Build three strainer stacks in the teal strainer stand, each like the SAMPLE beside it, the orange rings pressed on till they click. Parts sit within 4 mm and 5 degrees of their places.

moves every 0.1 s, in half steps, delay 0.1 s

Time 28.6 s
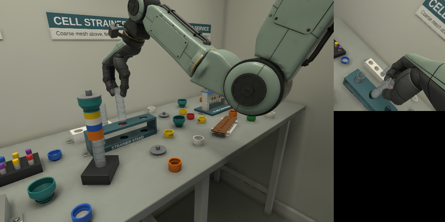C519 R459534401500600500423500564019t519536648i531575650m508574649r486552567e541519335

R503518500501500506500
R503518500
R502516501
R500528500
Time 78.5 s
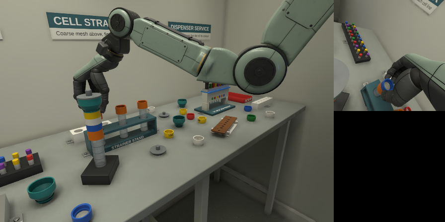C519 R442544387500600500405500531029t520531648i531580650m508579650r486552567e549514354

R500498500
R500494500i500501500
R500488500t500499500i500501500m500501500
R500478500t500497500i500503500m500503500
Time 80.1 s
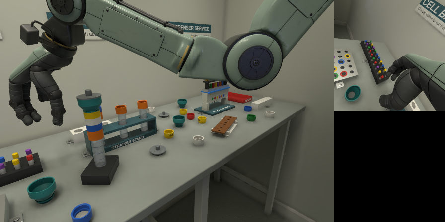C519 R426539350501600500404500527054t519520648i531592650m508593650r486548580e538509341

R548536423499494502500
R557540431500494500500
R561544439500494500500
R565552447498492499500
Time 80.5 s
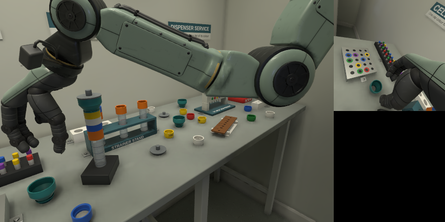C519 R438548330500600501402499522054t519520648i531592650m508593650r486548580e553517334

R564558454498492499500
R557564466498494499500
R549568477500496500500
R531558486500496500500
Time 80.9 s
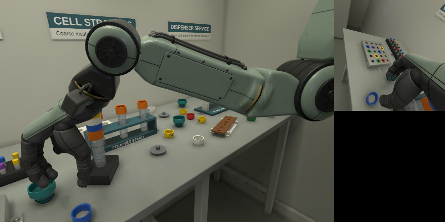C519 R452561321500600500401500517054t519520648i531592650m508593650r486548580e567522333

R515542494
R503522500
hold
R500500500
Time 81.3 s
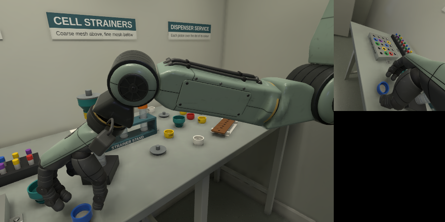C519 R455569320500600500401500516054t519520648i531592650m508593650r486548580e570523333

hold
R500502500t500501500i500498500m500498500
R500512500t500505500i500495500m500495500
R500524500t500508500i500491500m500492500
R501528498t500511500i500490500m500490500
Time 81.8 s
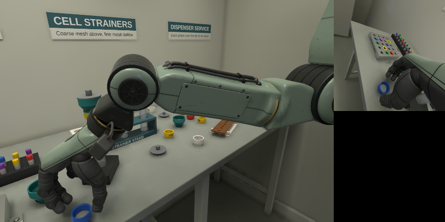C519 R455571320500600500401500516048t519522648i531589650m508590650r486548580e570523333

R501524498t500510500i500490500m500489500
Rt500508500i500495500m500495500
R500504500t500498500i500499500m501500500
Rt501503499i499498499m500499499r500500499
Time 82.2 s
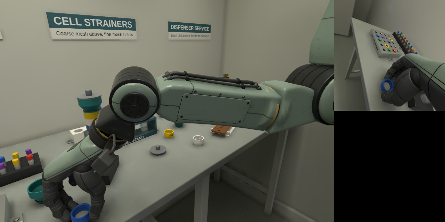C519 R455575320500600500401500516031t519530649i531581650m508581650r486548580e570523333

Rt501509497i499495498m500496498r500500496
Rt501514497i499493498m499494498
Rr500500496
R502496501t501513497i499492498m500493498r500500497
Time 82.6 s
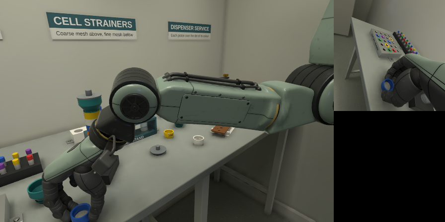C519 R455576320500600500401500516029t520532648i531580650m508580649r486548576e570523333

R506478502r500500497
R516458505r500501497
R540446517r500501497
R565444528
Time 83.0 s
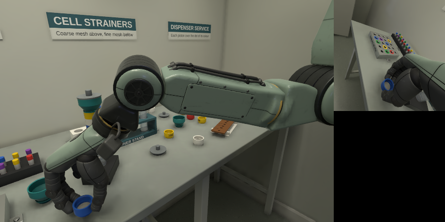C519 R458569321500600500401500516029t520532648i531580649m508580649r486549572e572524334

R576448542r500501497
R578456554
R572462564
R563464572500502497500r500501498
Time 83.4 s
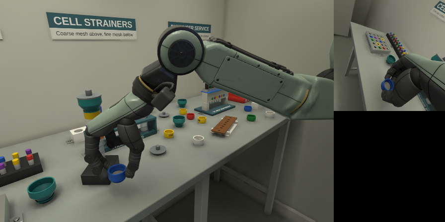C519 R474558331499600500401499516029t520532648i531580649m508580649r486550569e586526337

R550462582
R538462591501502498500
R521464596501504498500
R506464599501506498500
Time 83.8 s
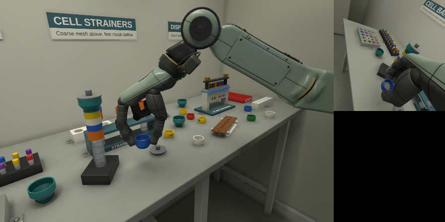C519 R485549352499600500402500518029t520532648i531580649m508580649r486551567e593526338

R490466599501506498500
R479468598501506498500
R466470595501506498500
R457472591501506498500
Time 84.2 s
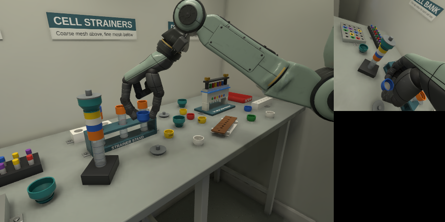C519 R481542372500600500402500521029t520532648i531580649m508580649r486551567e585526341

R448476589502508501500
R442480584502508501500
R436488577502506501500
R435496569502506501500
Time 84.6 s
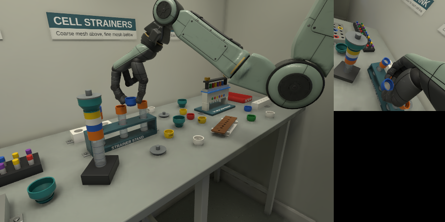C519 R467537393500600499404500527029t520532648i531580649m508580649r486551567e565520354

R449508549
R468516528502502501500
R486512512502502501500
hold
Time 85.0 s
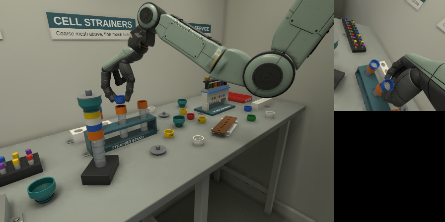C519 R459539401500600499404501529029t520532648i531580649m508580649r486551567e558517359

hold
hold
hold
R500508500
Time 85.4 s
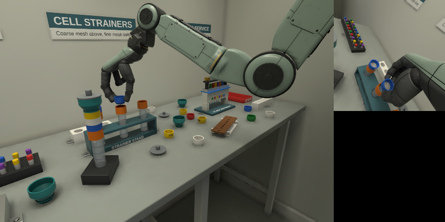C519 R459539401500600500404500529029t520532648i531580649m508580649r486551567e558517358

R500514500
R501516498
R500514500
R500512500t500513497r500501500
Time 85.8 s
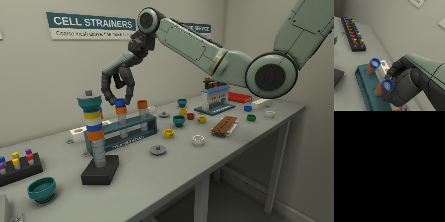C519 R459543401500600500404500529029t520532648i531580649m508580649r486551567e559518358

R500510500
hold
R501502498
hold
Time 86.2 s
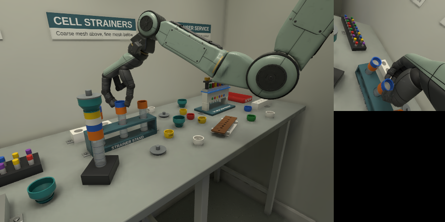C519 R459544400500600500404500529029t519532648i531580649m508580649r486552567e560518357

R500502500
Rt500510498i499494499m500495499
Rt500503500i500498500m500498500
R500500500t500499500i500501500m500501500
hold
R500498500i500501500m500501500
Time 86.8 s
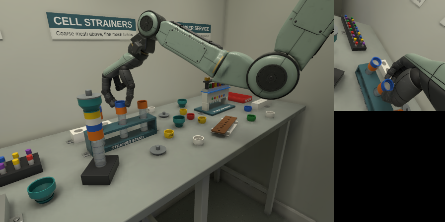C519 R459544400500600500404500529031t519530648i531580650m508580650r486552567e560518357

R500494500t500499500i500501500m500501500
R500488500t500497500i500503500m500503500
R500478500t500493500i500508500m500509500r500499503
R504466501t501490500i500511500m500511500r500499506
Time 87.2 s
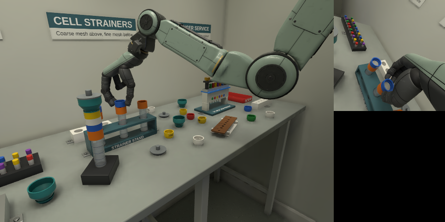C519 R459542400500600500404500529035t519528648i531583650m508583650r486552567e559518358

R526456505500502500500t501493500r500499506
R554454509r500499507
R577460512500504500500r500499506
R593470517r500498505
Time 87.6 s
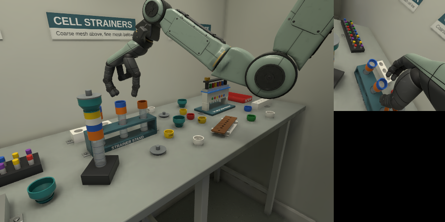C519 R467533402499600500405499530053t520520648i531593650m508593650r486550575e563519358

R599480522500506497500
R600488525500508497500r500499502
R599494527498508499500
R600500528498508499500
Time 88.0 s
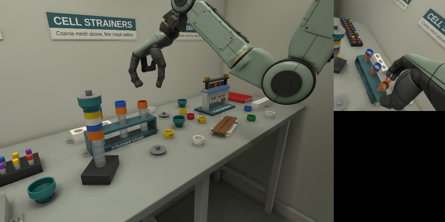C519 R486528406499600501406499534054t520520648i531593650m508593650r486548579e571522357

R600504531500510497500
R601506534500512497500
R598510534500512497500
R597514536500512497500
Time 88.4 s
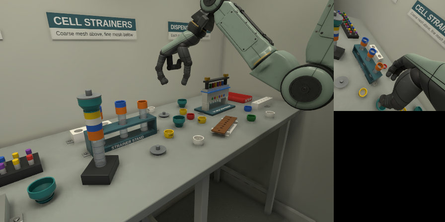C519 R508529413499600500409499541054t520520648i531593650m508593650r486548580e582524353

R596516537500514497500
R596518540500516497500
R595520542501516498500
R593522543501518498500
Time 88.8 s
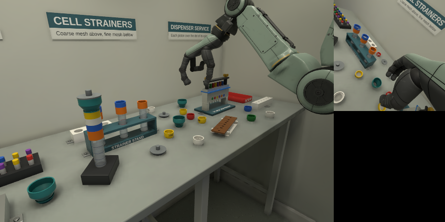C519 R530532421499600500414500551054t520520648i531593650m508593650r486548580e590526349

R591524546500518497500
R589526545500518497500
R590530548501520498500
R588530549501522498500
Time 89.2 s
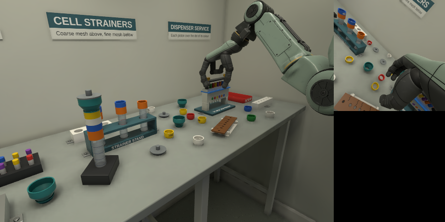C519 R550537431499600500421500562054t520520648i531593650m508593650r486548580e593526346

R586530553501522498500
R585532554500520497500
R582536554500520497500
R581536556501520498500
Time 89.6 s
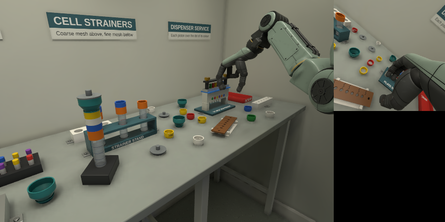C519 R569544443499600499432500573054t520520648i531593650m508593650r486548580e595526348

R578538559501520498500
R577540561501520498500
R573544563502520497500
R567548563501518498500
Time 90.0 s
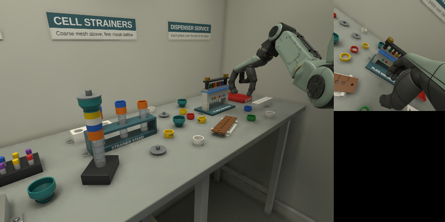C519 R586552455499600499444500583054t520520648i531593650m508593650r486548580e597525354

R560554563501516498500
R551558555501514498500
R534552537501512498500
R517542521
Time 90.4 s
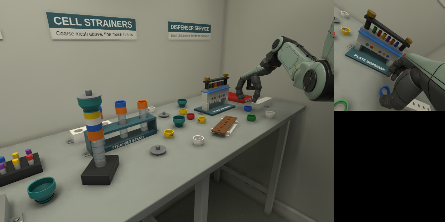C519 R599564469499600499454501589054t520520648i531593650m508593650r486548580e601523362

R505524509502504497500
hold
hold
R501514498t500501500i500499500m500499500
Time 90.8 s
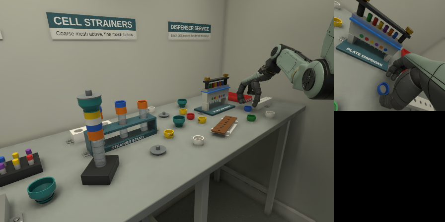C519 R602569472500600500458501591054t520520648i531593650m508593650r486548580e601523363

R501526498t500505500i500495500m500495500
R501528498t500508500i500492500m500492500
R501524498t500511500i500489500m500489500
R500514500t500510500i500489500m500489500
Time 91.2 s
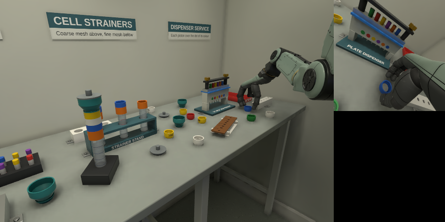C519 R602574471500600500458501591046t520524648i531589650m508589650r486548580e601523363

Rt500508500i500496500m500495500
Rt500497500m500499500
Rt500503499i499499499m500499499r500500499
Rt501508498i499495499m500495498r500500496
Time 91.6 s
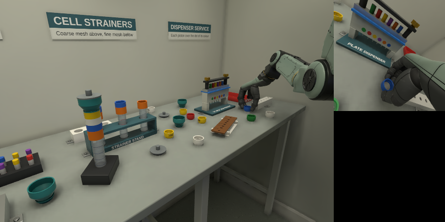C519 R602575471501600500458500591033t520529648i531581650m508581650r486548580e601523362

Rt501510498
R500498497i500495499r500500496
R495482491t500509498i500494499m500495499r500500497
R485464480502500501500r500500497
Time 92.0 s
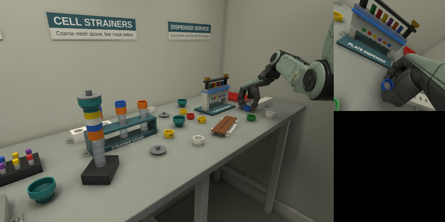C519 R602575471501600500458501591030t520531648i531580650m508580649r486549575e601523362

R467452461r500500497
R449448442t501510498r500501497
R436452436t501512497i499494498m499494498r500501497
R427460437t501513497i498493498r500501497
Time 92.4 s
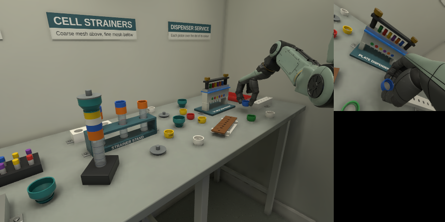C519 R591563459500600501458499591029t520531648i531580650m508580650r486549571e597526351

R421464438t501514497r500501497
R419466441i499492499m500493498
R415468446r500501498
R414468447
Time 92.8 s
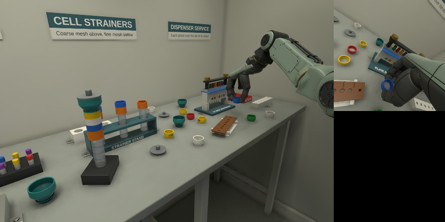C519 R573555446501600501458499591029t520532648i531580650m508579650r486550568e595526339

R412470451499498502500
R409472454499496502500
R408472455499496502500
R408472458499494502500
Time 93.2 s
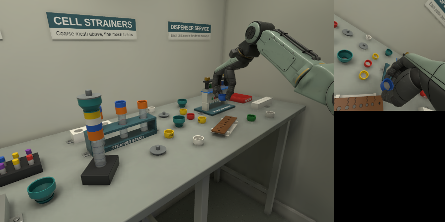C519 R553548435501600501456499590028t519532648i532580650m508578650r486551567e596526335

R407474460499494502500
R404476463499494502500
R402478466499492502500
R404478467499492502500
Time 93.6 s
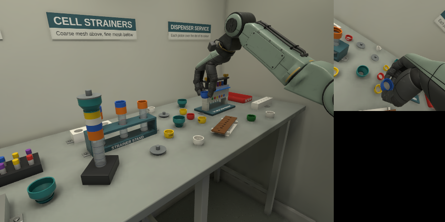C519 R535544427501600501453500588028t519532648i532580650m508578650r486551567e595526338

R402478469499492502500
R400480472499490502500
R399484474499490502500
R400486475499492502500
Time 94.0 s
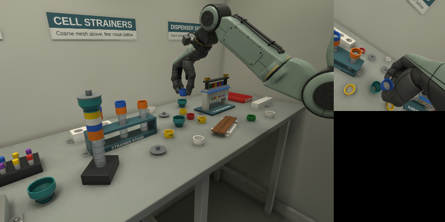C519 R513539420501600501447500585028t519532648i532580650m508578650r486551567e587526345

R401488478499492502500
R398490481499492502500
R400496485499492502500t502514497i498491497m500495498r500501500
R405502488500492503500
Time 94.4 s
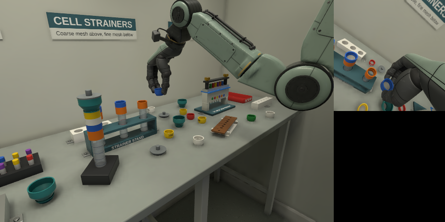C519 R487537415501600500442501581028t519532648i531580650m508578650r486551567e571522353

R429512493500494503500
R457518497
R480512500
hold
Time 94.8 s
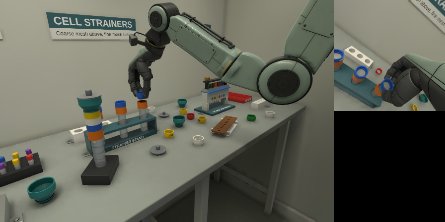C519 R476540414500600500439500580028t519531648i531579650m508578649r486552567e565520355

hold
hold
hold
R502506501
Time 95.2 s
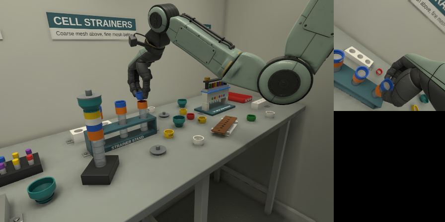C519 R476540414500600500439500580028t519531648i531579650m508578649r486552567e565520355

R504514501
R504516501
R502512501
R500510500
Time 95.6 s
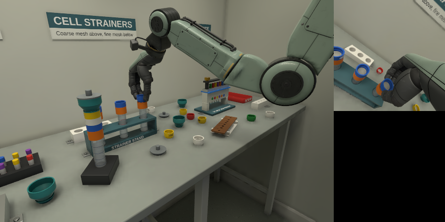C519 R476543414500600500439500580028t519531648i531579650m508578649r486552567e566521354

R500510500
R500508500
hold
hold
R500502500t501507499i499496499m500498500
